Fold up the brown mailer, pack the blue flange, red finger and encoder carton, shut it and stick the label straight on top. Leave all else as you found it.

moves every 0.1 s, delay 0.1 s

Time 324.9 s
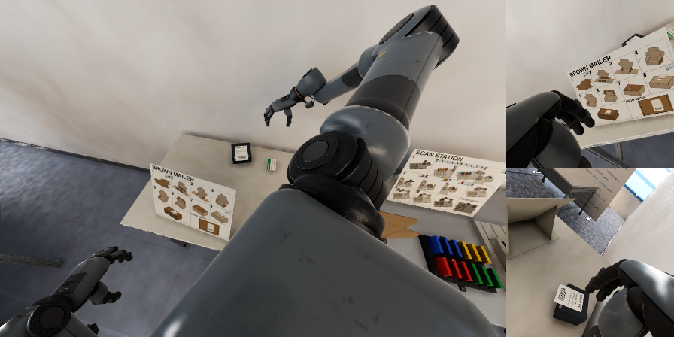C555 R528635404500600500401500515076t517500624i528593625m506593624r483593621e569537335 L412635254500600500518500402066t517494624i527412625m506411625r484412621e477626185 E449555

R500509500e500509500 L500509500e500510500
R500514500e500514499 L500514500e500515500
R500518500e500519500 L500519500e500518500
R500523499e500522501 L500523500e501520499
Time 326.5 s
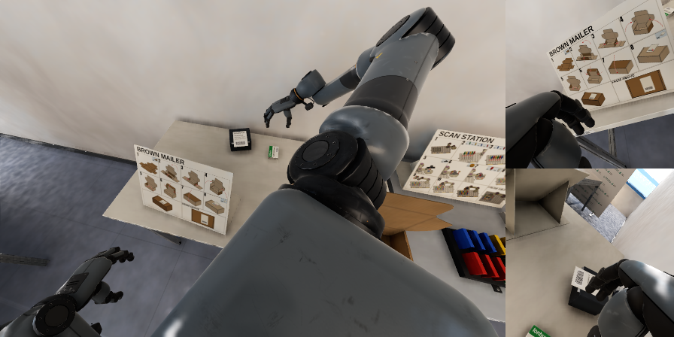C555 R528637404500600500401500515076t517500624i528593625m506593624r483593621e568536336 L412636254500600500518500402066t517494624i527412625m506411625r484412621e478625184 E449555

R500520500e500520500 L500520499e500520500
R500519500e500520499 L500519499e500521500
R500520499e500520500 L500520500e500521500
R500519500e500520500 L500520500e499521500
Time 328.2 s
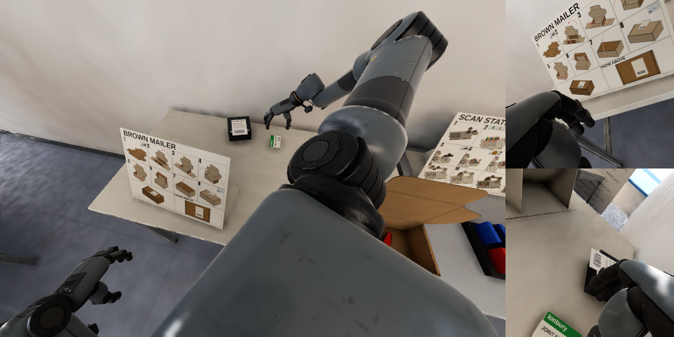C555 R529642404500600499401500515076t517500624i528593625m506593624r483593621e567540338 L412634254500600500518500402066t517494624i527412625m506411625r484412621e477626185 E449555

R500540501501500500500
R499534500
R499528499
R500522499
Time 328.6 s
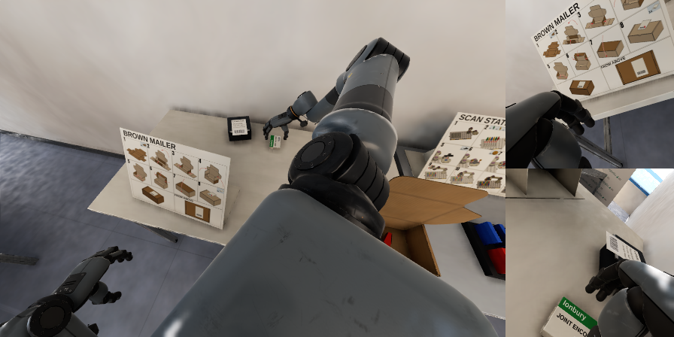C555 R528659404500600499401500515076t517500624i528593625m506593624r483593621e562550342 L412634254500600500518500402066t517494624i527412625m506411625r484412621e477626184 E449555

R500518499
R500514500
R500509500
R500504500
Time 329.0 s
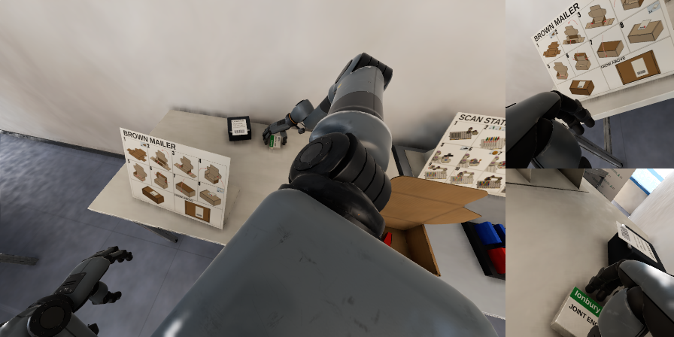C555 R528667404500600500401500515076t517500624i528593625m506593624r483593621e559557344 L412634254500600500518500402066t517494624i527412625m506411625r484412621e477626185 E449555

hold
hold
Rt500503500i500498500m500497501r500498500
Rt500505500i500496500m500494501r500496500
Rr500495500
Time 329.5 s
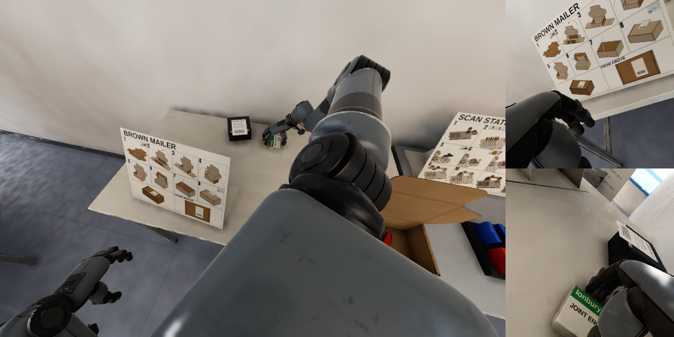C555 R528667405499600501401499515076t517501624i528592625m506593624r483592621e559557344 L412635254500600500518500402066t517494624i527412625m506411625r484412621e477626185 E449555

Rt500505500i500496500r500495500
Rt500505500i500496500m500495500r500495500
Rt500505500i500496500m500495500r500495500
Rt500505500i500496500m500495500r500495500
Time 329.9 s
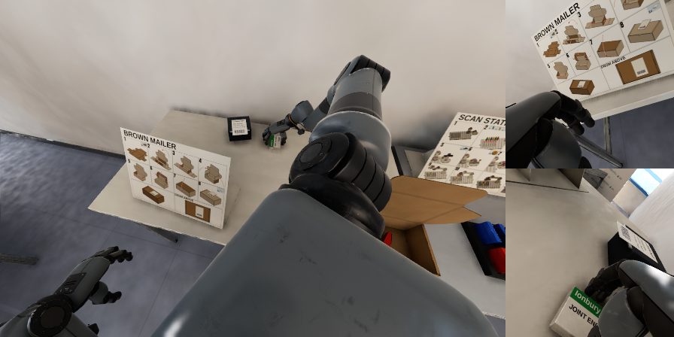C555 R528667405499600501401499515067t517505623i527587625m506590624r484586621e559557344 L412635254500600500518500402066t517494624i527412625m506411625r484412621e477626185 E449555

Rt500505500i500496500m500495500r500495500
Rt500505500i500495500m500495500r500495500
Rt500505500m500495500r500495500
Rt500505500i500495500m500495500r500495500
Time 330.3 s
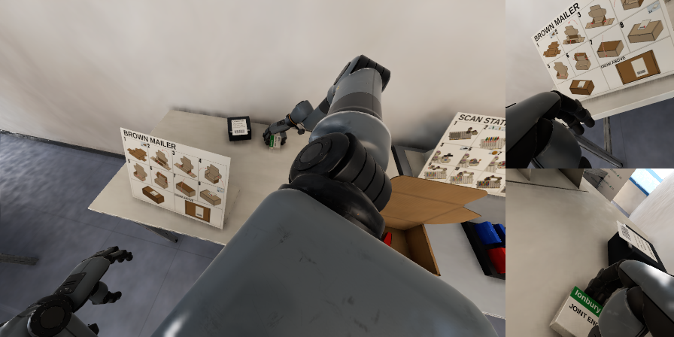C555 R528667405499600500401499515060t517509623i527585625m506585624r484580621e559557344 L412635254500600500518500402066t517494624i527412625m506411625r484412621e477626185 E449555

Rt500501500m500495500r500499500
Ri500495500m500495500
Rm500495500r500501500
Ri500495500m500499500
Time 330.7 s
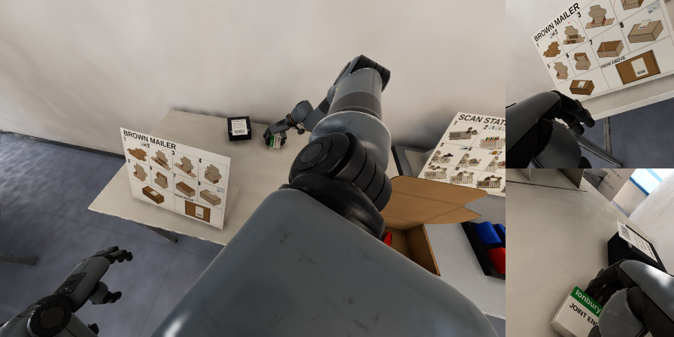C555 R528667405499600500401499515055t517509623i527583625m506578624r485578621e559557344 L412635254500600500518500402066t517494624i527412625m506411625r484412621e477626185 E449555

Rt500501500m500501500
Ri500495500
hold
hold
Ri500495500
hold
hold
Ri500495500
hold
hold
Ri500495500
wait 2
Rt500507500i500497499m500498500r500499500
Rt501513500i500493499m500497500r500498500
Rt501518498i499490498m500495499r500497499
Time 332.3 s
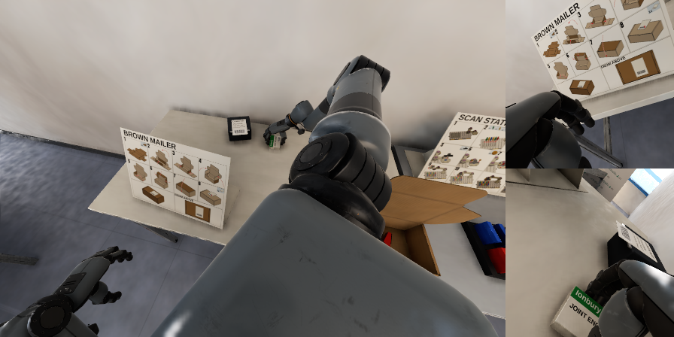C555 R528667405499600500401499515052t517511624i526579625m506579624r485578621e559557344 L412635254500600500518500402066t517494624i527412625m506411625r484412621e477626185 E449555

Ri499491499
Rt501517498i499490499m500495499
Rt501517498m500495499r500498500
hold
R501502499
R500496499
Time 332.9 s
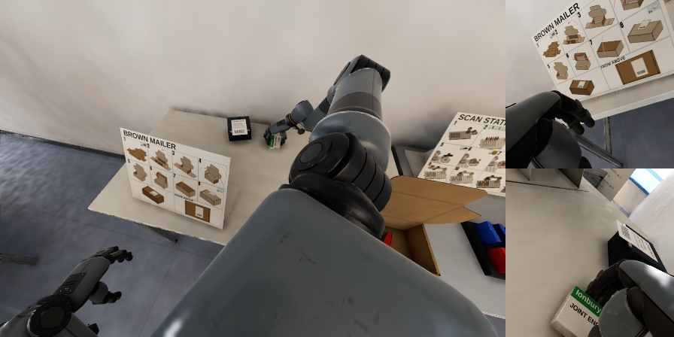C555 R528667405499600500401499515050t517512623i526578625m506578624r485577621e559557344 L412635254500600500518500402066t517494624i527412625m506411625r484412621e477626185 E449555

R500486498
R500470497
R499458495
R498451495500500501500
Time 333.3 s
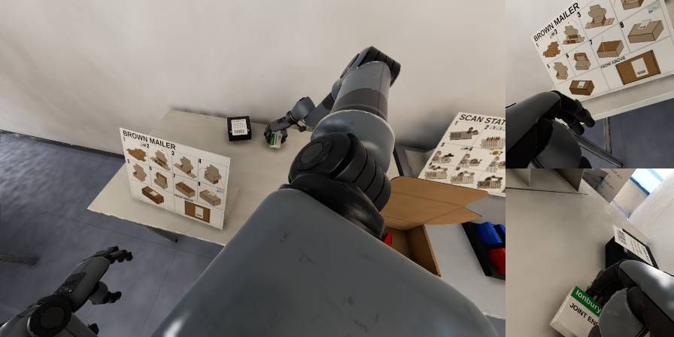C555 R528661403500600500401500515050t517512623i526578625m506578624r485577621e562551342 L412634254500600500518500402066t517494624i527412625m506411625r484412621e477626184 E449555

R496449495500500503500
R495447496500501505500
R494444496501502507500
R492441495501503508500
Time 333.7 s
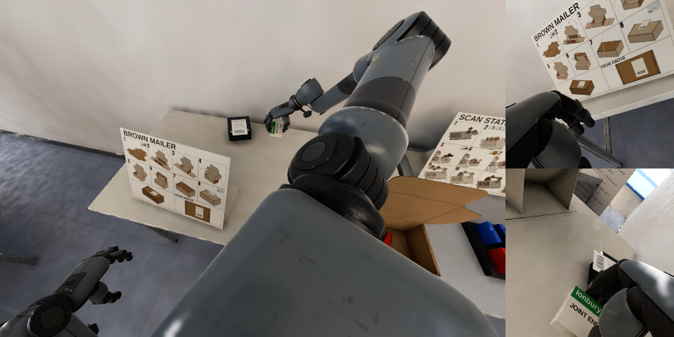C555 R527639402496600501401496516050t517512623i526578625m506578624r485577621e569537335 L412635254500600500518500402066t517494624i527412625m506411625r484412621e477626185 E449555

R491439495501503509500
R491439495501502509500
R492440496501502509500
R492441496501503509500e512486476
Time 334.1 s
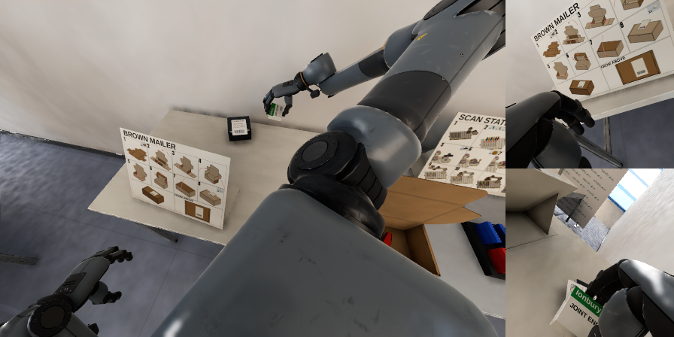C555 R523612400484599504403483519050t517512623i526578625m506578624r485577621e575526324 L412635254500600500518500402066t517494624i527412625m506411625r484412621e477626185 E449555

R492443496501503509500
R493456496501502507500
R495471497501501505500
R497485499 L499500500
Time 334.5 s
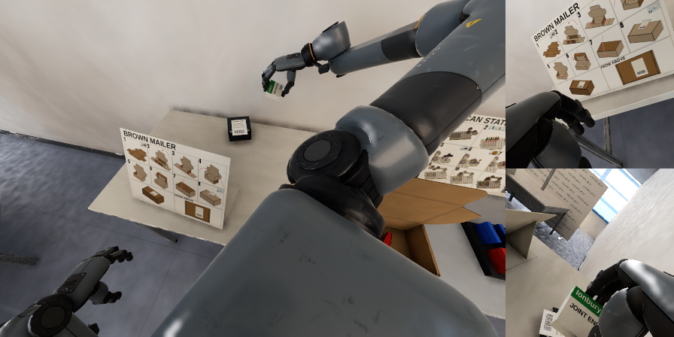C555 R519589398473596507407472523050t517512623i526578625m506578624r485577621e579520315 L412635254500600500518500402066t517494624i527412625m506411625r484412621e477626185 E449555

hold
hold
hold
hold
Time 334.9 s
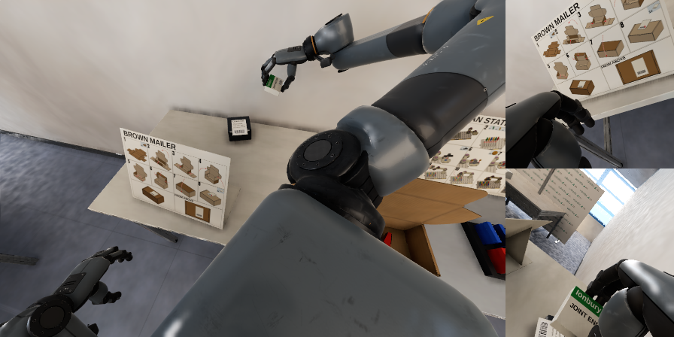C555 R518585397470595508407469523050t517512623i526578625m506578624r485577621e580519313 L412635254500600500518500402066t517494624i527412625m506411625r484412621e477626184 E449555

B495500499
B486500496
R502499499500500501500 B476500493
B466500490
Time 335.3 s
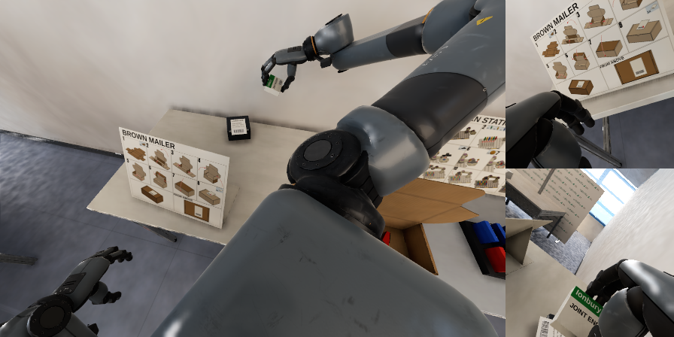C555 R518586397471595507407470523050t517512623i526578625m506578624r485577621e581519312 L413635254500600500518500402066t517494624i527412625m506411625r484412621e479626184 E449555

B457501488
B450501486
B444501486
B438501486
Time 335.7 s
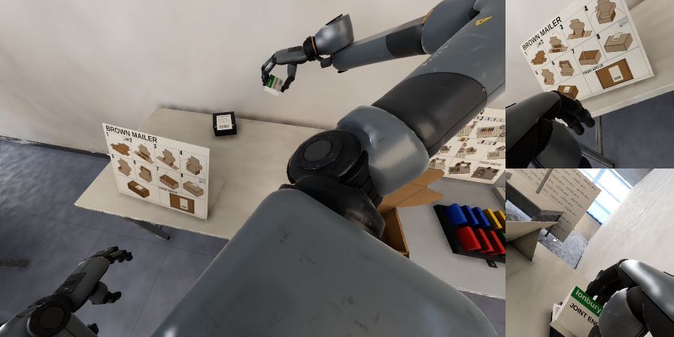C555 R518586397470595507408469523050t517512623i526578625m506578624r485577621e580520313 L412635254500600500518500402066t517494624i527412625m506411625r484412621e477626184 E449555

B435501484
B433501482
B432501482
B433501482
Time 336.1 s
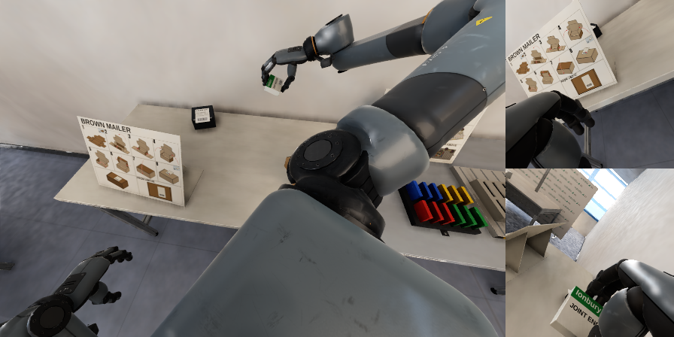C555 R518585397470595507408469523050t517512623i526578625m506578624r485577621e580520313 L412635254500600500518500402066t517494624i527412625m506411625r484412621e477626184 E449555

B435501483
B439501484
B445501486
B452501488
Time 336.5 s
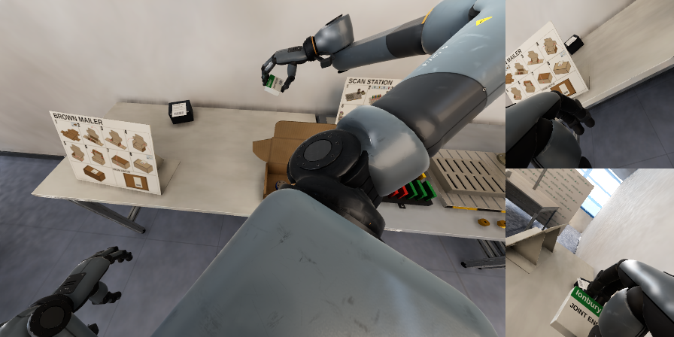C555 R518585397470595508408469523050t517512623i526578625m506578624r485577621e580520313 L412635254500600500518500402066t517494624i527412625m506411625r484412621e477626185 E449555

B459501490
B468500493
B478500496
B488500498
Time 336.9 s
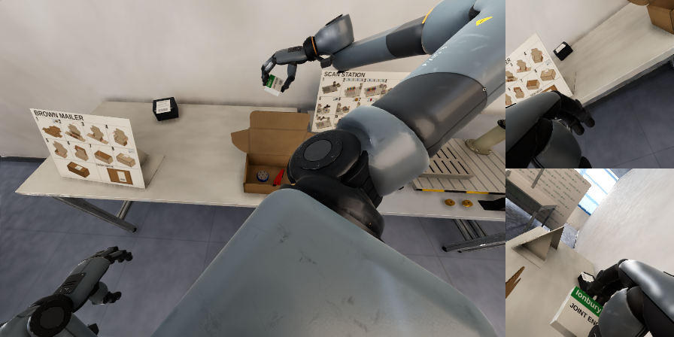C555 R518585398469595508408468523050t517512623i526578625m506578624r485577621e579520314 L412634254500600500518500402066t517494624i527412625m506411625r484412621e477626185 E449555

B496500496
B500500491
B501500481
B500500470
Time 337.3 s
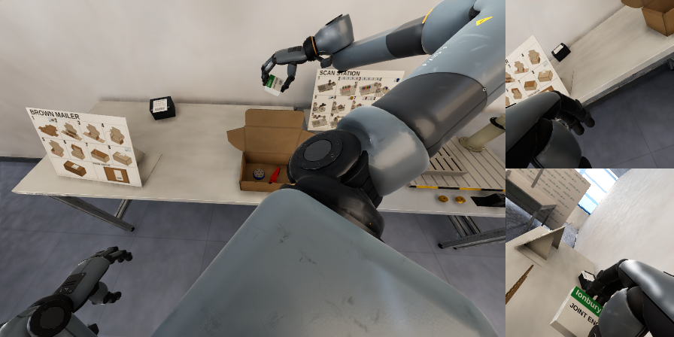C555 R518585397470595508408469523050t517512623i526578625m506578624r485577621e580520313 L412635254500600500518500402066t517494624i527412625m506411625r484412621e478626184 E449555

R503499499 L502499500 B500500460
R504499499 B500500452
B500500444
B500500438
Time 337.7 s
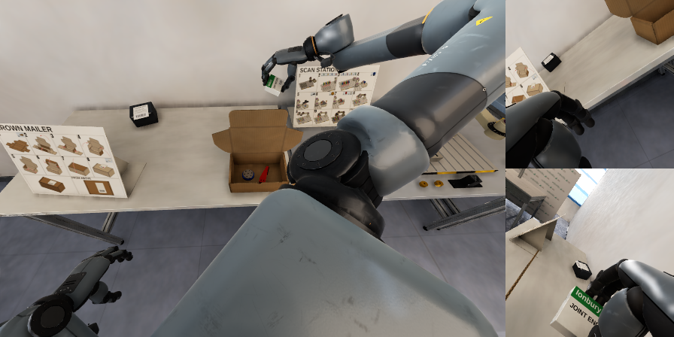C555 R518585398470595508408469523050t517512623i526578625m506578624r485577621e580520313 L412635254500600500518500402066t517494624i527412625m506411625r484412621e477626185 E449555

L500500500 B500500432
B500500427
R502499499500501500500 B500500423
B500500421
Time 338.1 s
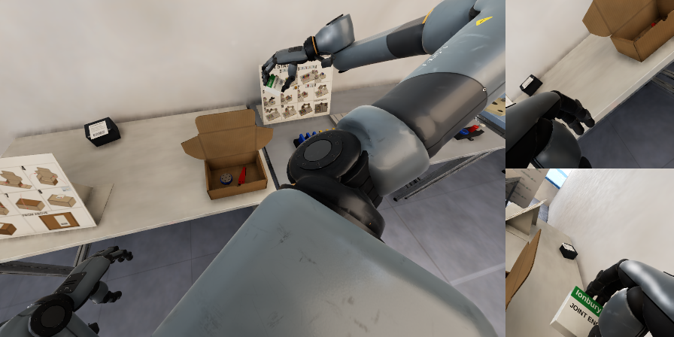C555 R519585397470595508408469523050t517512623i526578625m506578624r485577621e580520313 L412635254500600500518500402066t517494624i527412625m506411625r484412621e477626184 E449555

L500500500 B500500420
B500500419
B500500421
B500500423
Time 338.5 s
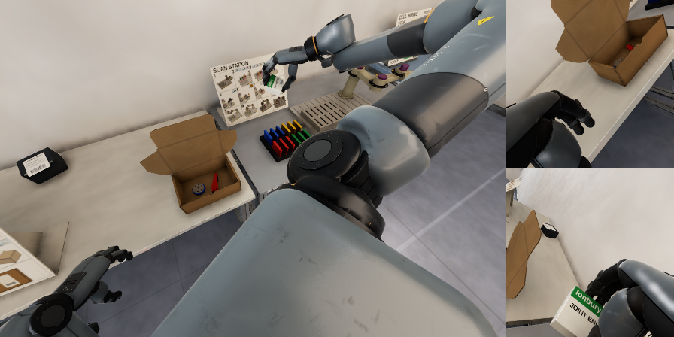C555 R519585397470595508408469524050t517512623i526578625m506578624r485577621e580519313 L412635254500600500518500402066t517494624i527412625m506411625r484412621e477626185 E449555

B500500428
B500500433
R499500499 B500500440
B500500447
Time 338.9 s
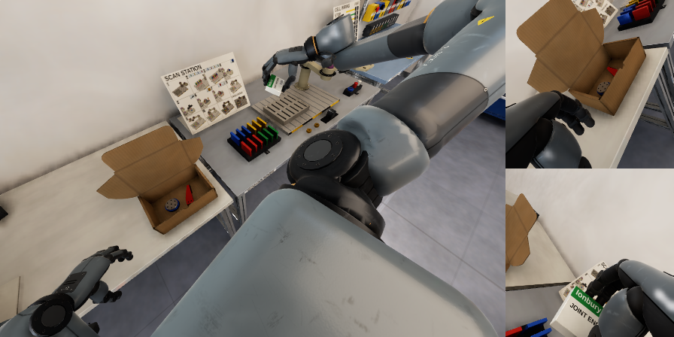C555 R519585397470595508408469524050t517512623i526578625m506578624r485577621e580519313 L412635254500600500518500402066t517494624i527412625m506411625r484412621e477626185 E449555

R499500500 B500500456
B500500465
R498499500 L499500499 B500500474
B500500484
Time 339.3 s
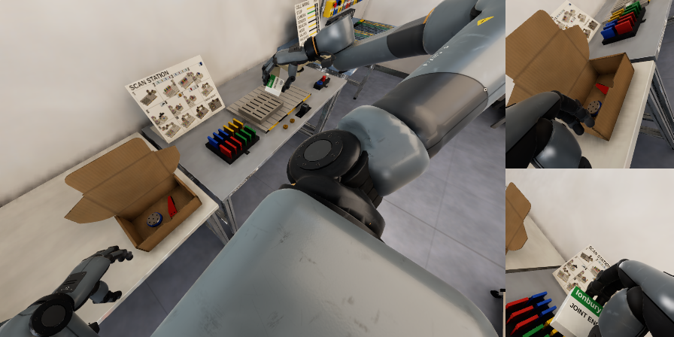C555 R519586397470595508408469523050t517512623i526578625m506578624r485577621e580519313 L412635254500600500518500402066t517494624i527412625m506411625r484412621e477626185 E449555

R498500500500499499500 L499500498
R498500500
R499500500500500500500
L500500500
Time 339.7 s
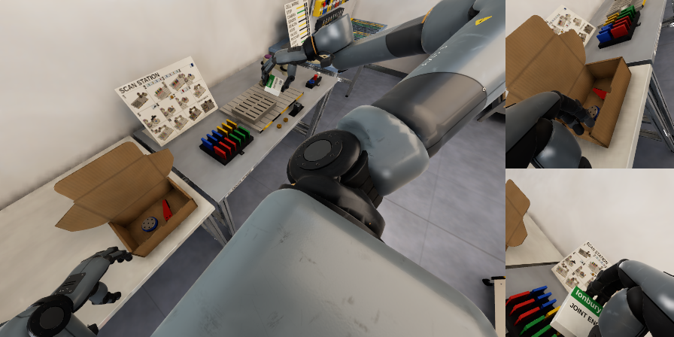C555 R518585398470595507408469523050t517512623i526578625m506578624r485577621e580520313 L412635254500600500518500402066t517494624i527412625m506411625r484412621e477626184 E449555

hold
hold
hold
E502500
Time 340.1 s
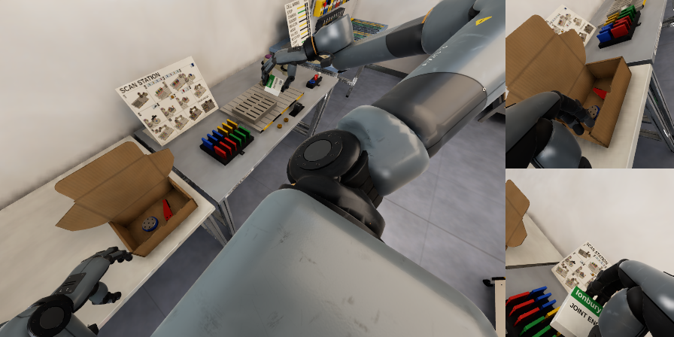C555 R518586398470595508408469523050t517512623i526578625m506578624r485577621e580520313 L412635254500600500518500402066t517494624i527412625m506411625r484412621e477626184 E449555

E517498
E546496
E580494
E609492
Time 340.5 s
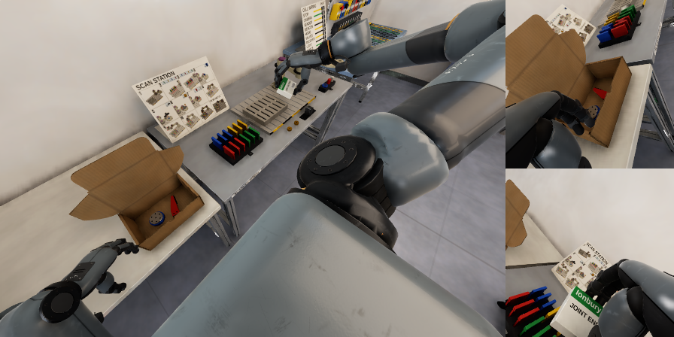C555 R536586394471595511411469533050t517512623i526578625m506578624r485577621e588520304 L415635263500600500507500400066t517494624i527412625m506411625r484412621e472626187 E455555

E627490
E629490
E617491
E591493
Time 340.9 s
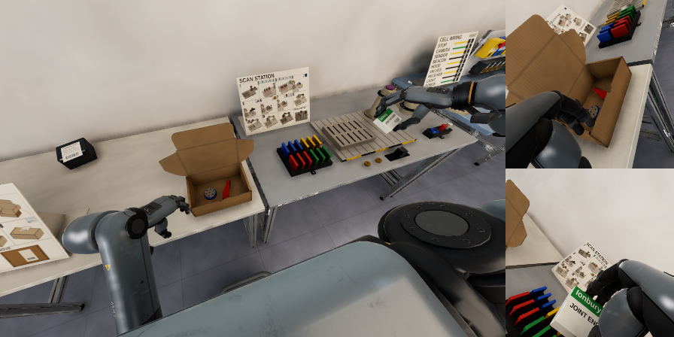C552 R614587352481595524440469574050t517512623i526578625m506578624r485577621e613521248 L443636300500600500456500410066t517494624i527412625m506411625r484412621e454627206 E485552

E556496
hold
hold
hold
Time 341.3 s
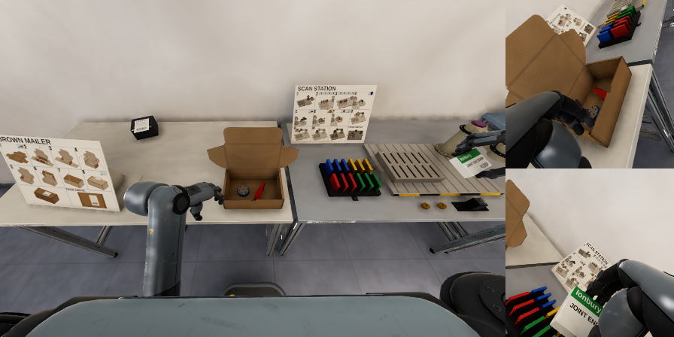C551 R641587319487595528460469586050t517512623i526578625m506578624r485577621e614521218 L462636312500600500435500424066t517494624i527412625m506411625r484412621e449627217 E500551

hold
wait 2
R490504502 L496499503499498498500t500498500i500503500m500503500r500503500e497501503
R478510505499500500500 L492498506498496496500t500492500i499509500m500508500r501509500e494502508
R462518508498500499500 L487497511497494494500t500489500i499512500m500512500r501512500e490503513
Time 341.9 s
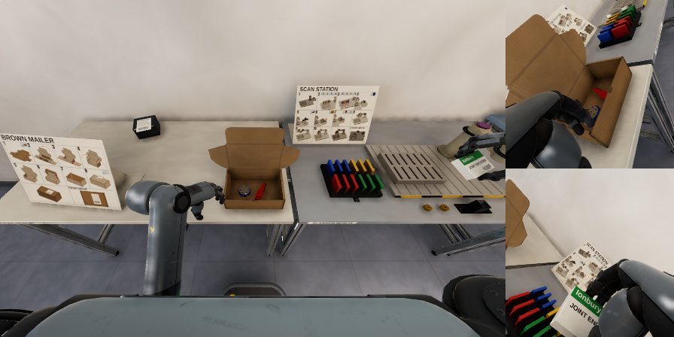C551 R639588319487595528460469587050t517512623i526578625m506578624r485577621e613521217 L462636312501600500435500424065t517494624i527413625m506412625r484413621e448628218 E500551

R450523511498500498500 L483496516497492492500t500489500i499512500m500512500r501512500e486504516
R445526512498501498500 L480496518496490490500t500490500i500505500m500507500r500505500e485504517
R444527512497501499500 L480496518496490490500t500498500i500505500m500505500r500505500e484503517
R444527511497500499500 L481495518496490490500t500498500m500503500e483501516
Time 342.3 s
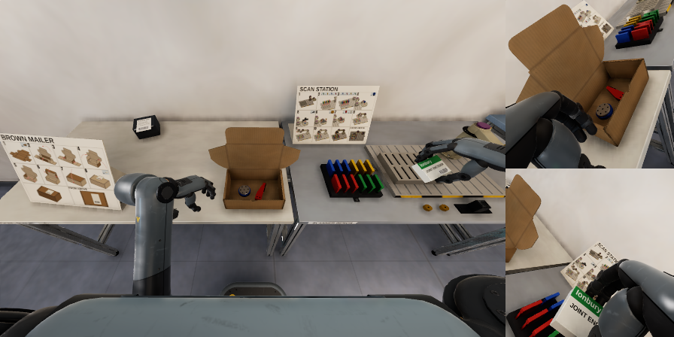C551 R620597323489596525461473588050t517512623i526578625m506578624r485577621e613521217 L456634318513599495445503417039t517481624i526426625m506426625r485426621e443629225 E500551

R445526512498500499500 L481495517496490491500t500498500m500501500e482500514
R445526512498500499500 L480495517496490491500t501489498i500505499m500503499e482500513
R444526512498500499500 L480496517496489491500t500498500i500501500m500501500e482499512
R444527512498500499500 L480496517496489490500i500499500e481498510
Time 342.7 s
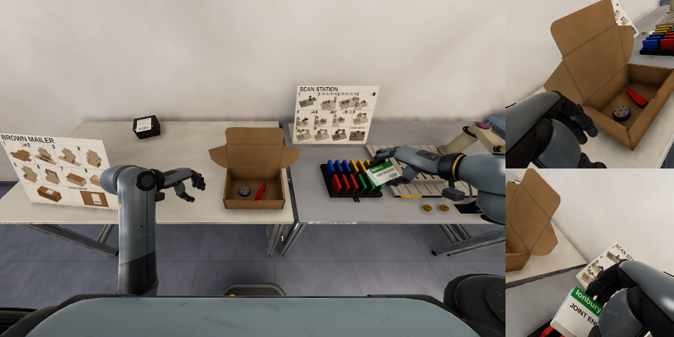C551 R596610328491597521461477589050t517512623i526578625m506578624r485577621e617525223 L448632326528596492458504409031t517477624i526430624m506428624r485429621e435629232 E500551

R444527512498500499500 L481496517497490490500e481497510
R445526512497501498500 L481496517497490491500e481496509
R444525512 L481496517496490491500e481495509
R444525512498501499500 L481496517496490490500e482495508
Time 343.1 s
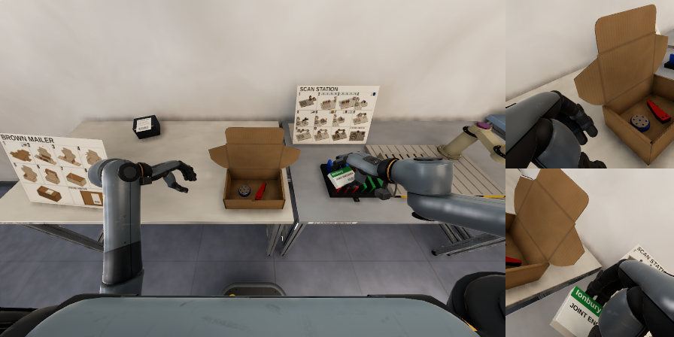C551 R572622334493598516461482590050t517512623i526578625m506578624r485577621e623534238 L440630334543590492474504404032t517477624i526429624m506429625r485429621e427628236 E500551

R445524512498502499500 L482496516496490491500
R445521511497504499500 L485497511497492493500
R444518510497506499500 L491498507499495496500
R445513509497509499500 L496499503500498498500
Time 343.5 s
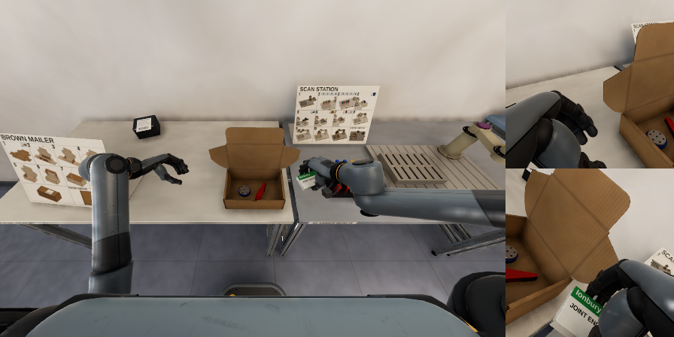C551 R548633339495599512464487592050t517512623i526578625m506578624r485577621e622546262 L433628340556583493488500401032t517477624i526429624m506429625r485429621e422627241 E500551

R445510509496512499500 L499500501
R444509509496513499500e461525554 L500500500500500500500
R444509509496513499500e453523551
R446509508496513499500e449523544
